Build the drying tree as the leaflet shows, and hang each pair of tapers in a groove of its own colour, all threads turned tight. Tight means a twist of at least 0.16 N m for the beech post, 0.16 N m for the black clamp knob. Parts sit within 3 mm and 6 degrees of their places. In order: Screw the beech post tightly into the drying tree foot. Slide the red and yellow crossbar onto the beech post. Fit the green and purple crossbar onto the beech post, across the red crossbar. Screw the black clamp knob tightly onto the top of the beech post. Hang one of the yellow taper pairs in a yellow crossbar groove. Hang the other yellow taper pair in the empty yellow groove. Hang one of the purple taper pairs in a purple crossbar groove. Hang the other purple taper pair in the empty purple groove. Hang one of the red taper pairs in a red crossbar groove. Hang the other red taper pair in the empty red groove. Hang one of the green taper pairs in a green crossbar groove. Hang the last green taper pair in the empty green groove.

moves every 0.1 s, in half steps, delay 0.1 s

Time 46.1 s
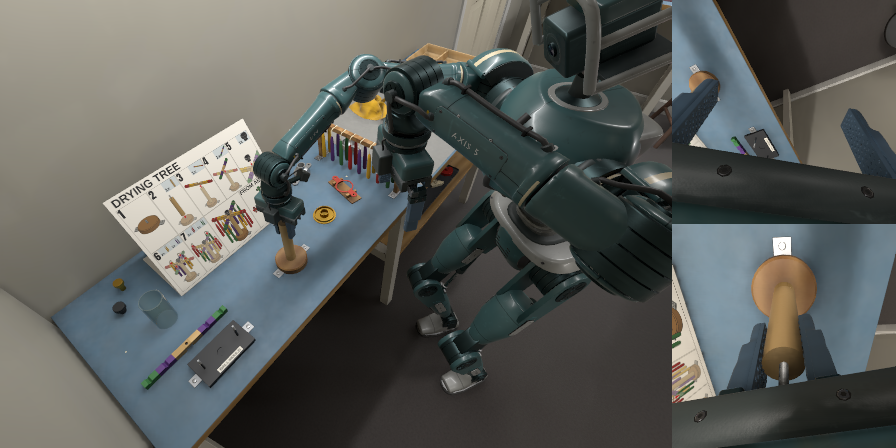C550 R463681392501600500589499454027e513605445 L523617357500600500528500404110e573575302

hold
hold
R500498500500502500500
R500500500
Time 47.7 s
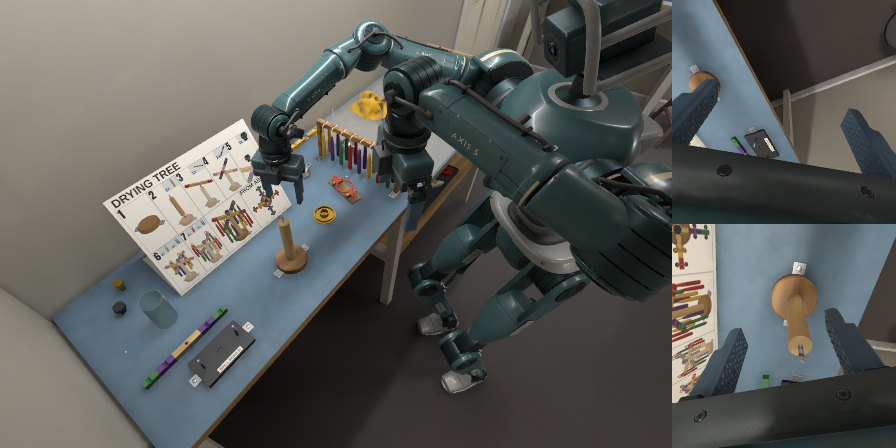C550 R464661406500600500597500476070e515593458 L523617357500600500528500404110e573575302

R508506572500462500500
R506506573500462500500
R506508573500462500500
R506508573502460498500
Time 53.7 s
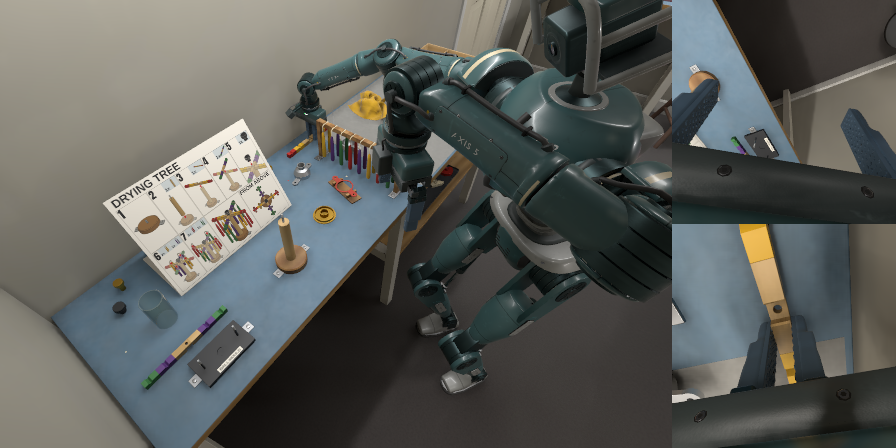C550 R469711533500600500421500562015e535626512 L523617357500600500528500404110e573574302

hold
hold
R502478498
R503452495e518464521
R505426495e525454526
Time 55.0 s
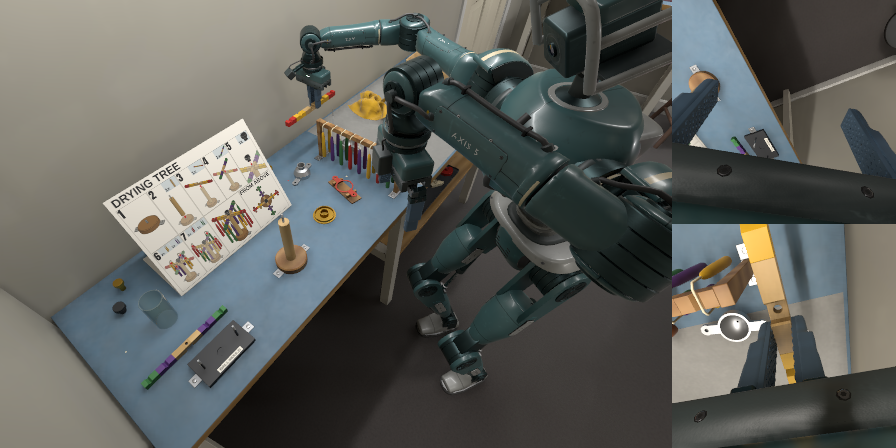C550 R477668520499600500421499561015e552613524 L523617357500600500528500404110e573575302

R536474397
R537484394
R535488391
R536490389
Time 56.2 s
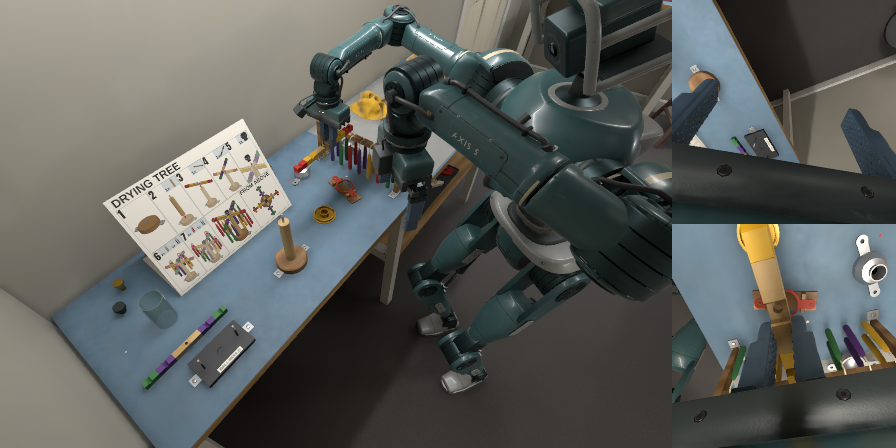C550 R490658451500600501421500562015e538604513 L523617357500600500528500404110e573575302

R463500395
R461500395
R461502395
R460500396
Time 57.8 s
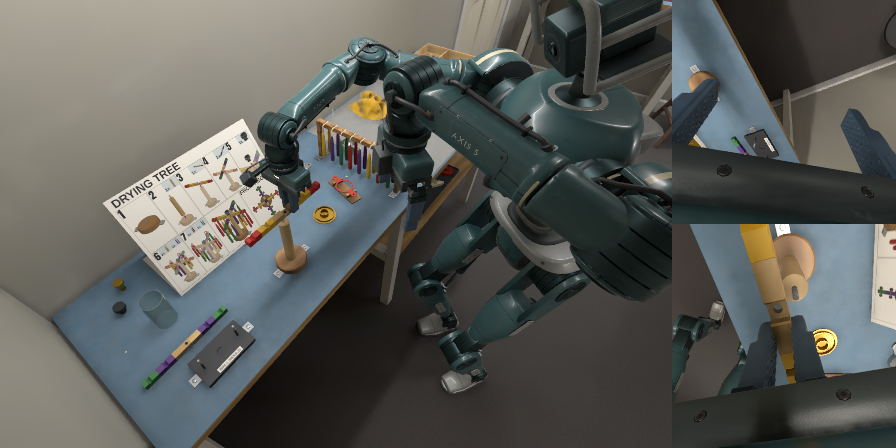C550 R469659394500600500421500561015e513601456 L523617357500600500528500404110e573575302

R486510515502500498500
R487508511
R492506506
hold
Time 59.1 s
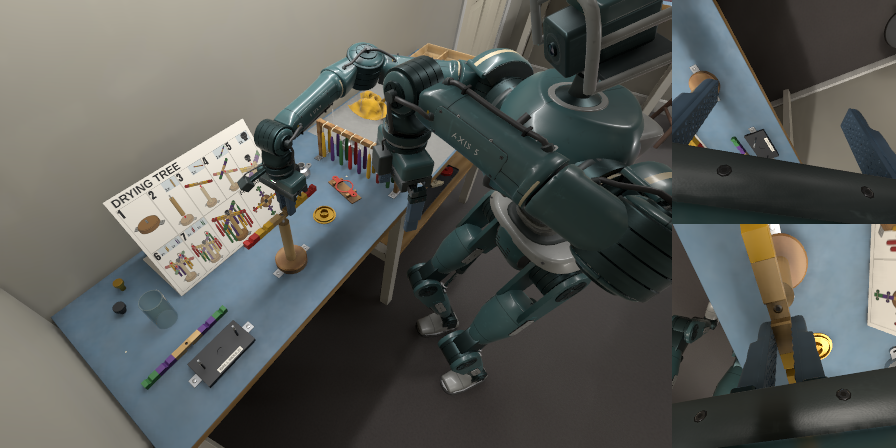C550 R467665397501600501421500561015e512604456 L523617357500600500528500404110e573575302

R500522500
R500514500
hold
hold
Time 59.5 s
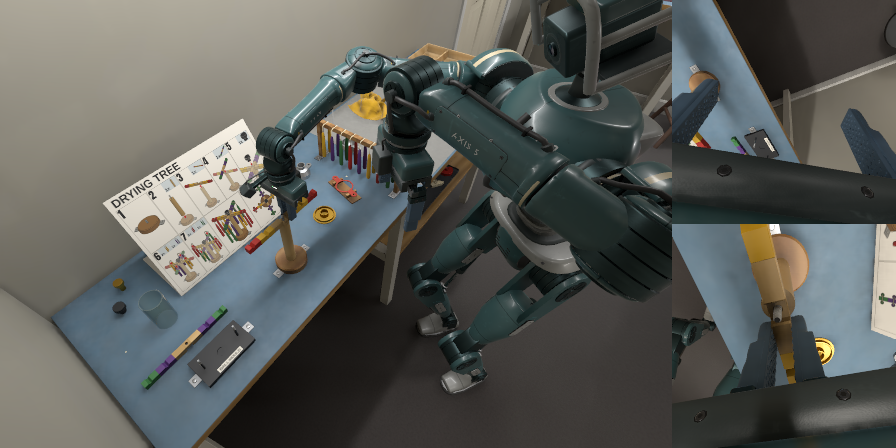C550 R467669397501600501421500561015e512606456 L523617357500600500528500404110e573575302

R500502500500500500517
hold
hold
hold
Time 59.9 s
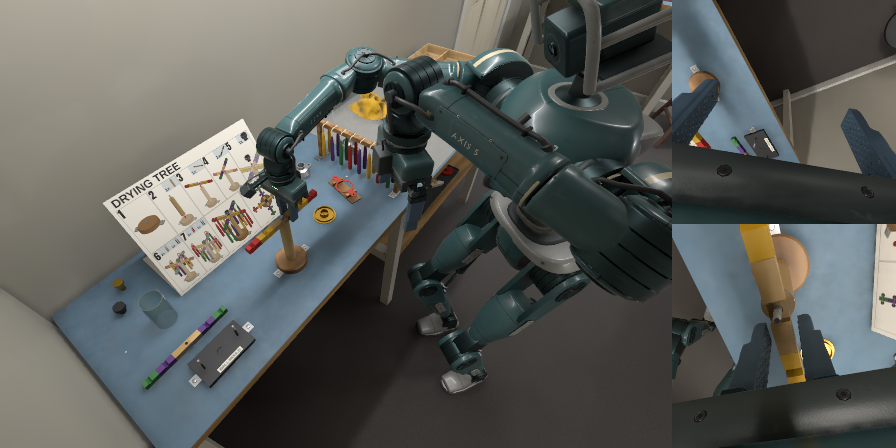C550 R467669397501600501421500561030e512606456 L523617357500600500528500404110e573575302

hold
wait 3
R500480500
R503460505e505472505
R512450529
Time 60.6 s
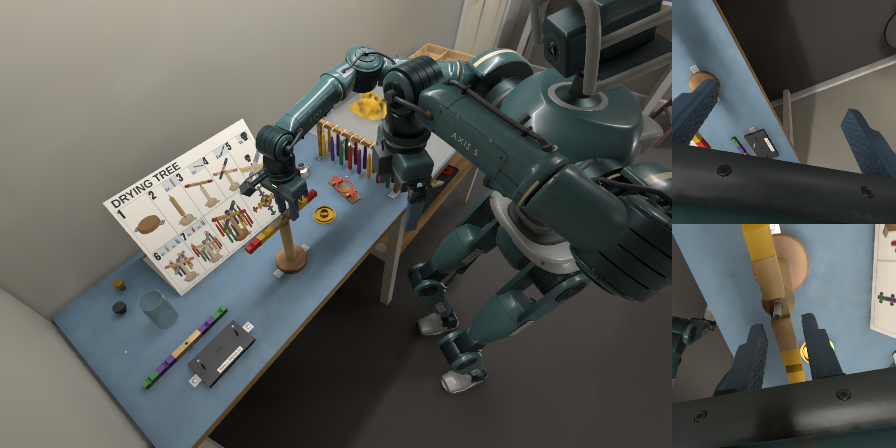C550 R467666397501600500421500561032e512605456 L523617357500600500528500404110e573575302

R524454557
R532464577
R536474584
R536480584498500500500
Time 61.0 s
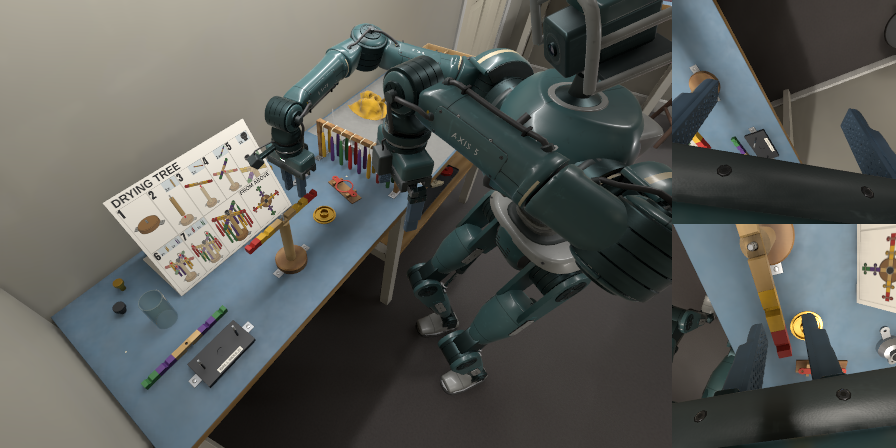C550 R472657409500600501421500561032e514598469 L523617357500600500528500404110e573575302

R535480582
R528484566
R520488548
R511494525
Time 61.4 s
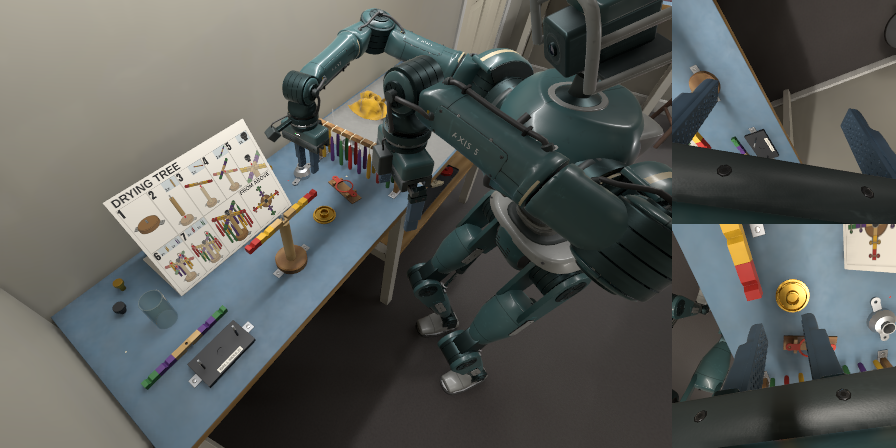C550 R479653425500600500421500561032e521597487 L524617357500600500528500404110e573575302

R504498509500500500500
R500500500
hold
hold
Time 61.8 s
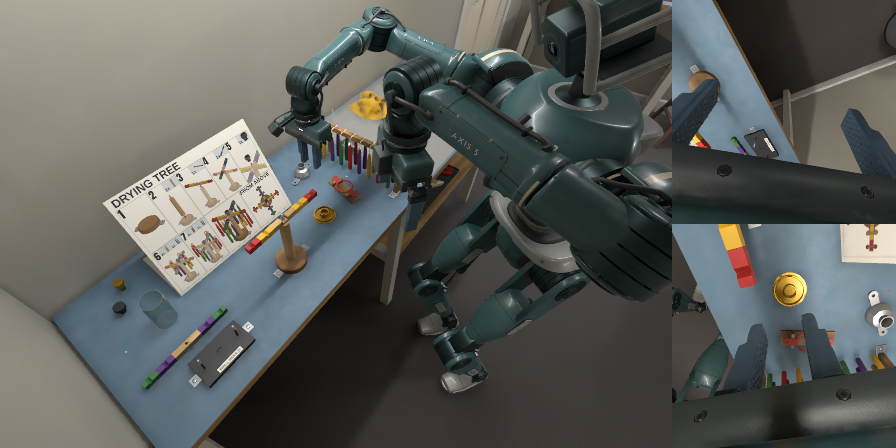C550 R480653427500600500421500561032e522597491 L523617357500600500528500404110e573575302

hold
B501501498
B504505490
B510510480
B516514469
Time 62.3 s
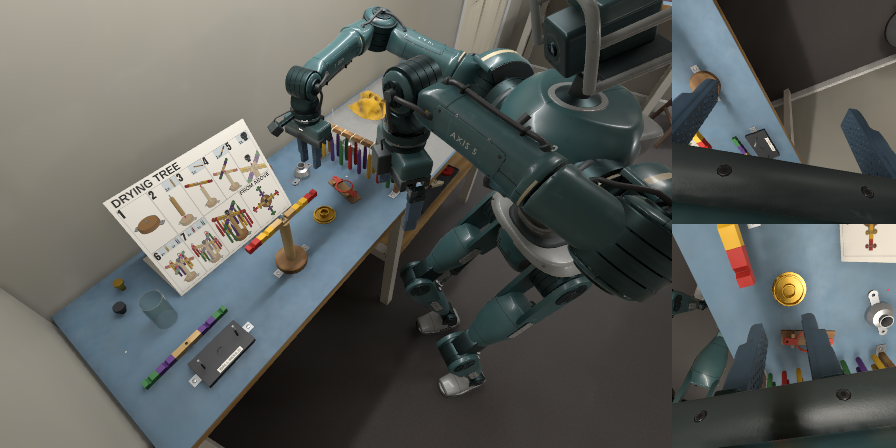C550 R480653428500600500422500562032e523597491 L523617358500600500527500404110e571575302

B521519459
B526523450
B530526442
B533529436
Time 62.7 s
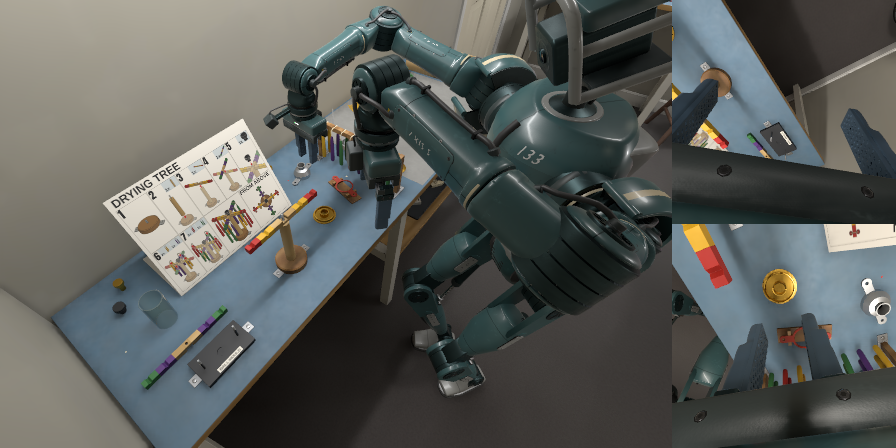C550 R477653434500600500430500571032e527597491 L511617359500600500516500401110e553575298

B536531430
B539533426
B540534424
B541534423
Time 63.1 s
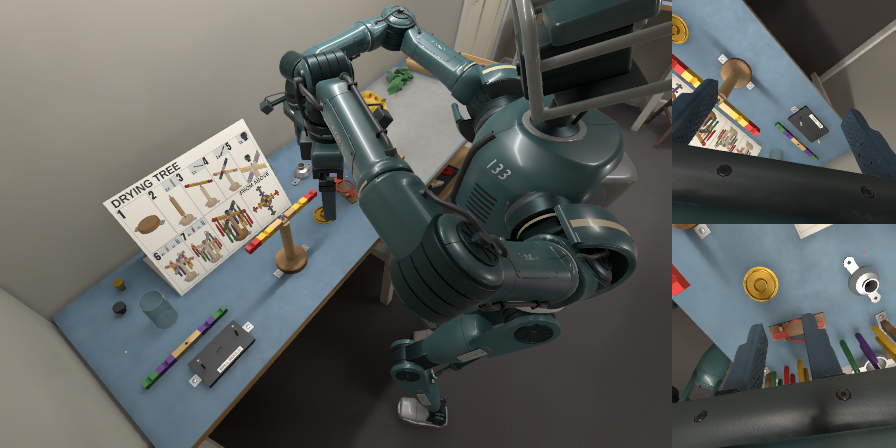C550 R474653446500600500446500584032e535597491 L492617365500600500495500400110e521575297

B540533423
B538532426
B536531430
B534529435
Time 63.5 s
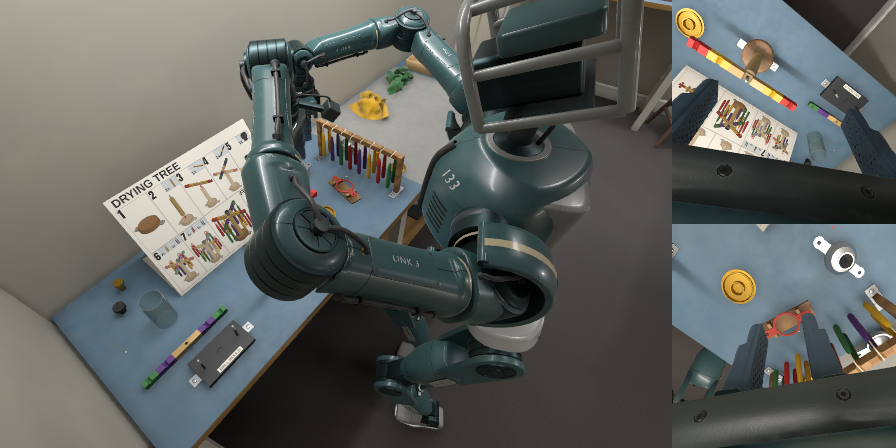C550 R474653459500600500467500594032e544597490 L473617377500600500472500404110e485575304

B531527441
B527523448
B521519457
B516515467
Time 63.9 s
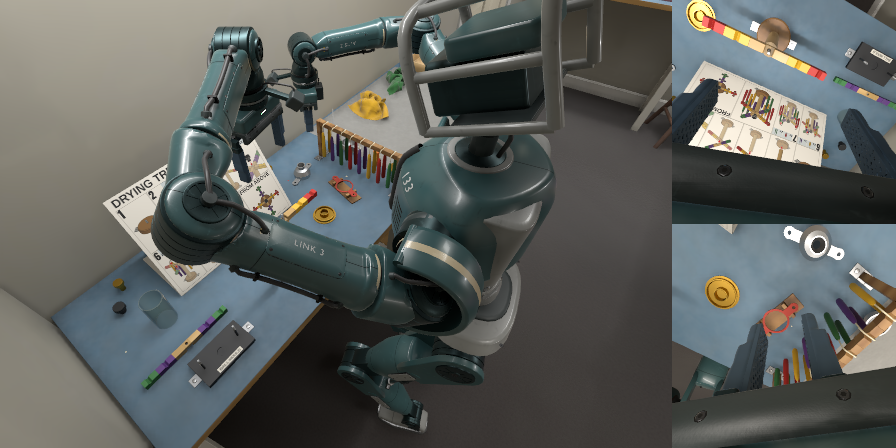C550 R475653469500600500484500599032e550597487 L460617388500600500455500411110e458575315

B511511477
B506506488
hold
hold
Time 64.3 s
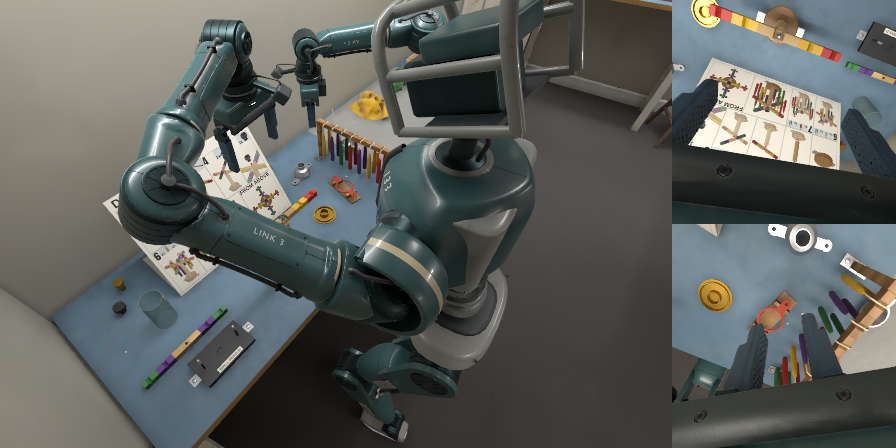C550 R477653474500600500492500600032e552597485 L455617394500600500449500414110e448575320

L491514486500492500460 B500500500
L476530470500484500460
L459548454500476500460
L454558442500468500460
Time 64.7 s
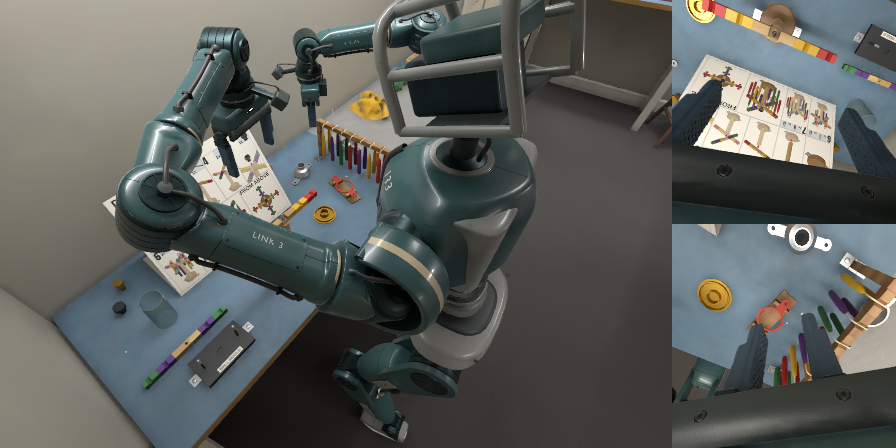C550 R477653474500600500492500600032e552597485 L453620391500600500454500411100e447576317

L449564435500464500460
L447566435500464500460e493532433
L449566435500466500463e498530436
L449564435500466500500
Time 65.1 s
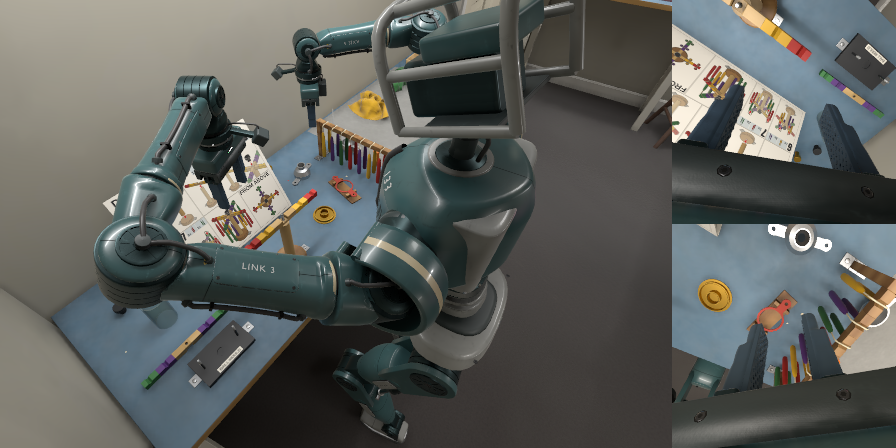C550 R477653474500600500492500600032e552597485 L442634378500600500477500403064e444584303

L449564435500464500500
L449564437500464500500
L449564437500466502500
L449564435500466502500
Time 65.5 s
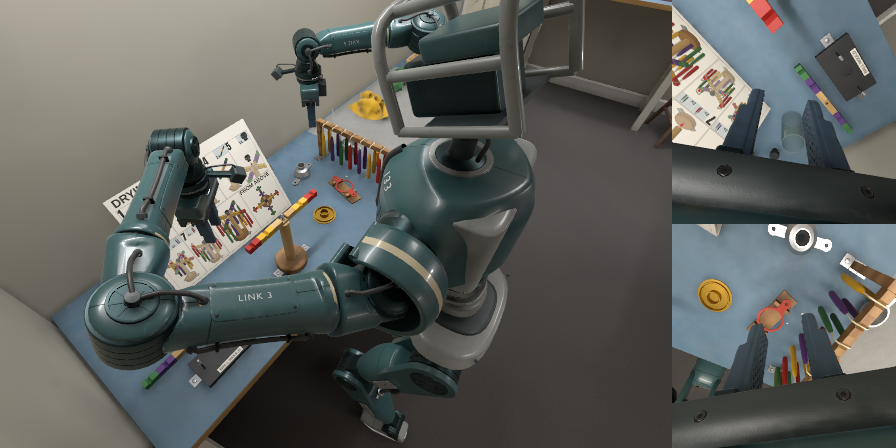C550 R477653474500600500492500600032e552597485 L431648364500600501504501400036e444592290

L447566435500464500500e510534457
L447566435500464500500e510530463
L449564435500464500500e512530464
L449564435500466500500e512530468
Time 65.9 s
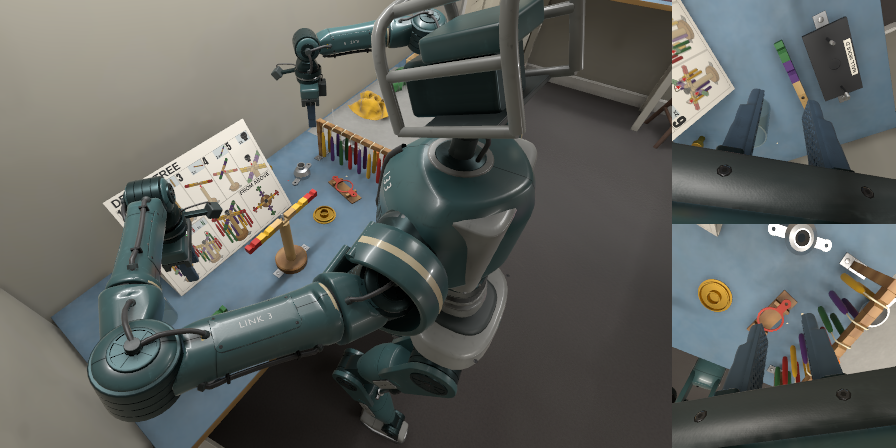C550 R477653474500600500492500600032e552597485 L420662350500600500530500404036e446600280

L449564437500466500500
L451566437500464502500
L454568442500464502500
L459574447500466500500
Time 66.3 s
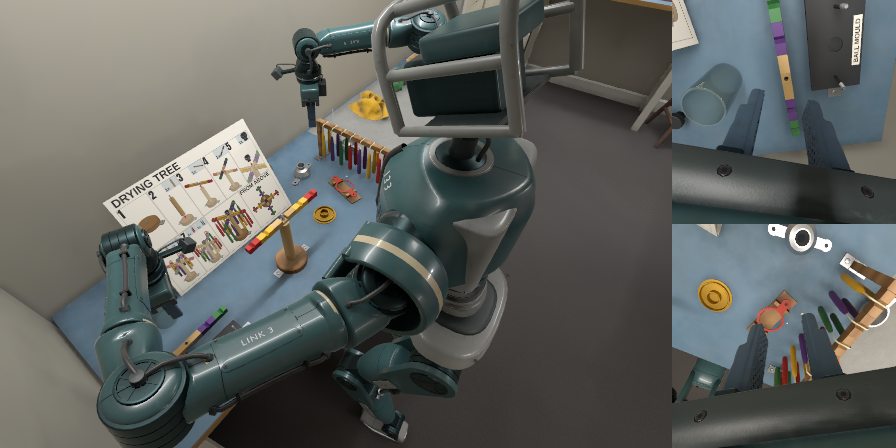C550 R477653474500600500492500600032e552597485 L409676336500600500554500416036e448606273

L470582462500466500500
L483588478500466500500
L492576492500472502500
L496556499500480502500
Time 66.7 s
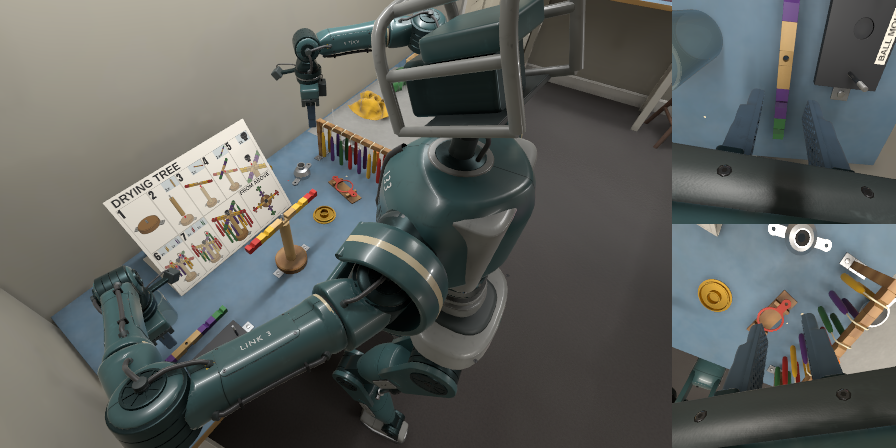C550 R477653474500600500492500600032e552597485 L403694327500600500574500433036e448612274

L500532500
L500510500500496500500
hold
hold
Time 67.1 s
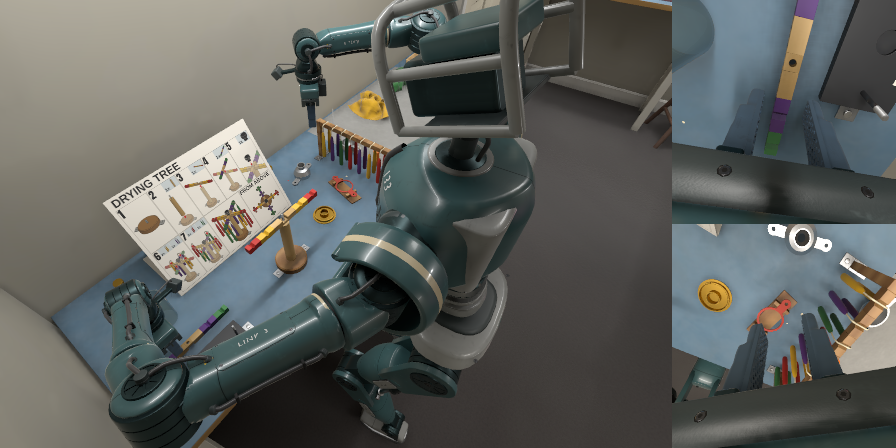C550 R477653474500600500492500600032e552597485 L402702327500600500580500440036e446615275

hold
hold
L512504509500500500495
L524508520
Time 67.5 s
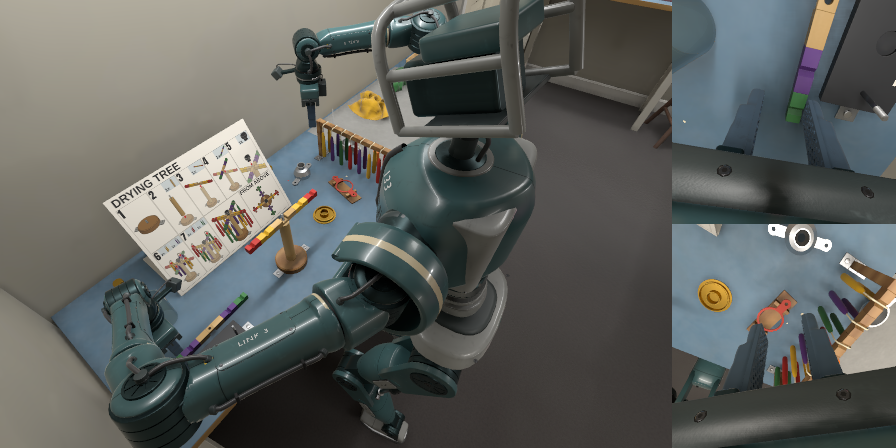C550 R477653474500600500492500600032e552597485 L402702327500600500580500440036e446615275

L536512531
L543514537500498500500
L540514532
L530510523
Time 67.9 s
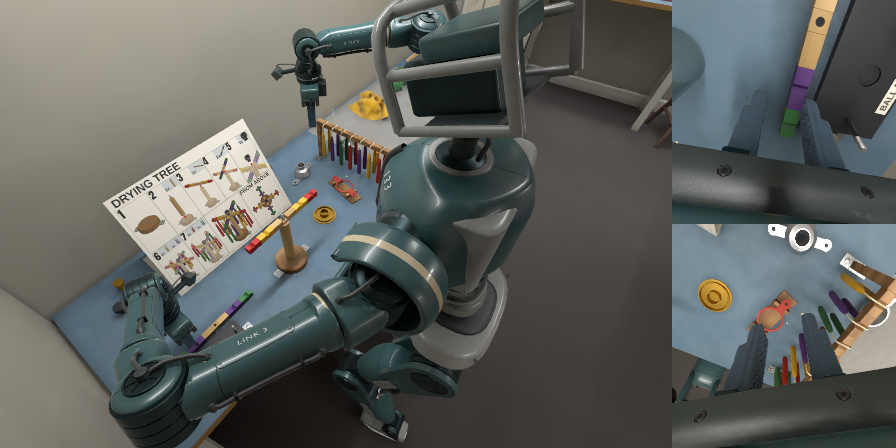C550 R477653474500600500492500600032e552597485 L409704333500600500580500441031e446615277

L515506514
hold
L500500500
hold
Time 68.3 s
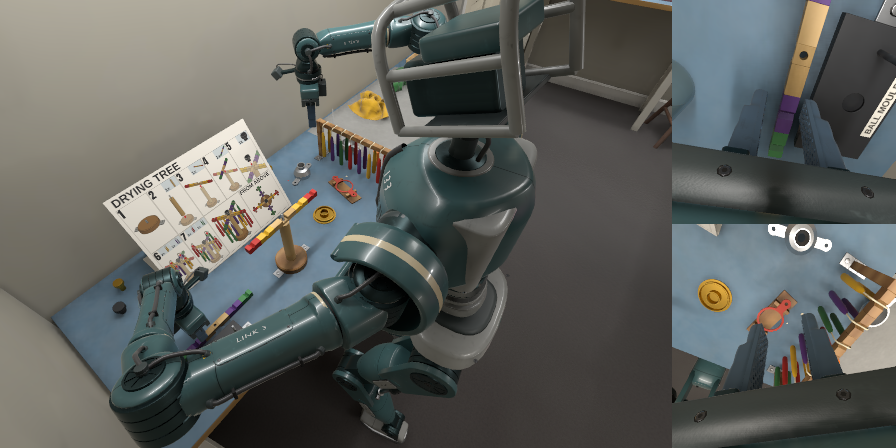C550 R477653474500600500492500600032e552597485 L413706336500600500581500441031e445616278

L500500500
L505506505
L509510512
L513512515
L511512513
